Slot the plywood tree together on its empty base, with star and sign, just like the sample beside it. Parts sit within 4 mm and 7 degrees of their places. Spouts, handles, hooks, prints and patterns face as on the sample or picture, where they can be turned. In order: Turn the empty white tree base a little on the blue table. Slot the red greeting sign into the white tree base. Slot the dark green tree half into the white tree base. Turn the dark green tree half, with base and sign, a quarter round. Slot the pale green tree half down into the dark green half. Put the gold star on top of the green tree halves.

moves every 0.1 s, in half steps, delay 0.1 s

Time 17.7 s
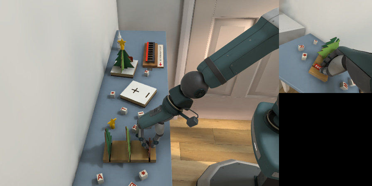C542 R506655358497598478400498506003t515537625i521556625m504554626e611560387

Rt500509497i500497498m500496498
Rt503525490i499489494m500490496
Rt505537482i498482489m501487494
Rt505537480i498478488m501485493
Rm501485492
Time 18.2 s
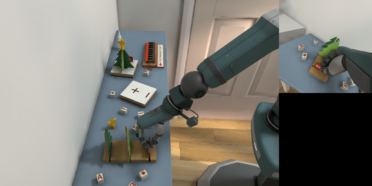C542 R506655358497598479400498506000t515540624i521553625m504554626e611560387

hold
hold
R500494500
R500488500
R502480501
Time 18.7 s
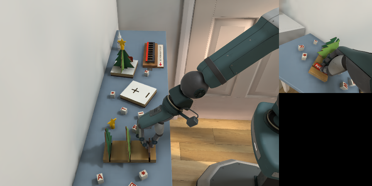C542 R506654358497598479400498506000t516541624i522553625m506554626e611560387

R502474501
R500476500
R500484500
R500492500
R500496500
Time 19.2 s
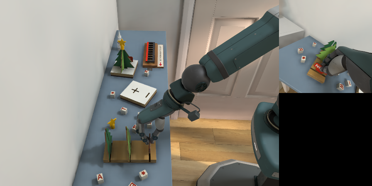C542 R506649358497598479400498506000t516541624i522553625m506554626e614559388

Rt505535481m499484491
hold
hold
R499494513500502500500
R500488529500506500500
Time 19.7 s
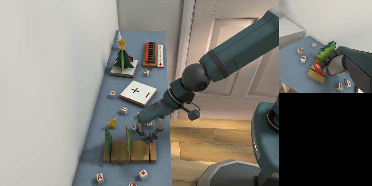C542 R506649358497598479400498506000t516541624i522553624m507553626e614559388

R501478554500512500500
R501472577500516500500
R501470596502520499500
R501474606502522499500
R499484613502522501500m498484490
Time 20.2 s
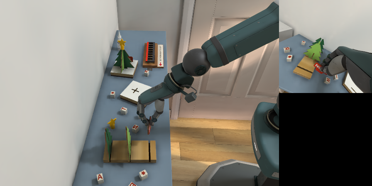C542 R507643374494598479402498518000t516541624i522553624m507553626e619558390

R500496616502524501500
R501504618502524499500
R503510618502524499500
R501518612502522499500m501486492
R500526602502520499500
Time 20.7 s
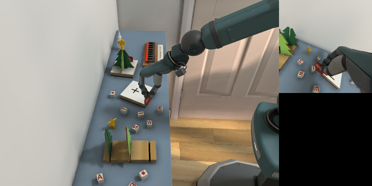C542 R506642403490598482408498539000t516541624i521553625m504553625e621558393

R501528581502514499500
R504528557502510499500m498484491
R503522532
R502516514
hold
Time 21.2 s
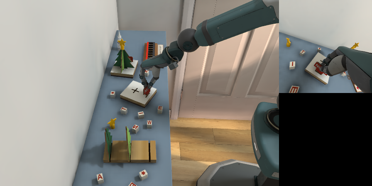C542 R507648421488598484414498550000t517540624i522553625m506552625e615559396

hold
R501500502501500502500
hold
R500500500
hold
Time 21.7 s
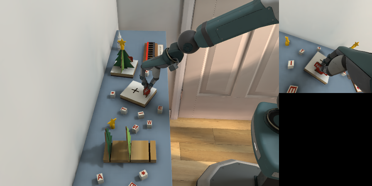C542 R507649422488598485414497550000t517540624i521553625m505552625e615559396

hold
R498500499504494499500
R496502495508490498500
R496502495510488497500
R498502494510488497500
R499502496506492498500
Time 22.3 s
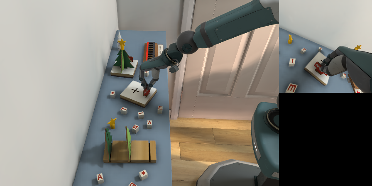C542 R506650421490599489410496543000t517540624i521553625m505552625e615559396

hold
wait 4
R500502500
R500504500
R498504501
hold
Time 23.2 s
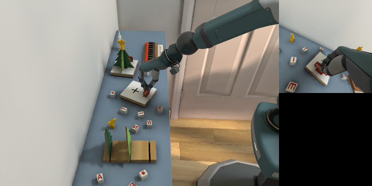C542 R506650421491599491409495541000t517540624i521553625m505552625e614559396

R500502500
R504502499
R503502497
hold
R500500500
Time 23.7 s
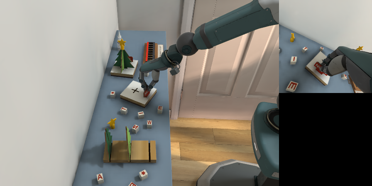C542 R506651421491599491409495541000t517540624i521553625m505552625e614559396

R499500502
R497502503
hold
hold
R501500498
